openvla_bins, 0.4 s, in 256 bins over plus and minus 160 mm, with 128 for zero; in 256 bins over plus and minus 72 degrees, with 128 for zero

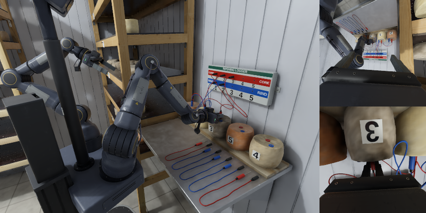R 337 49 906, 85 -1 53, -51 -28 81, 12. L -265 -192 847, 84 52 14, 6 -36 93, 110. Base. Camera 1404, -5 -93 -36

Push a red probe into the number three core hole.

129 120 125 128 128 128 0 129 128 128 128 128 128 255 128 128 128
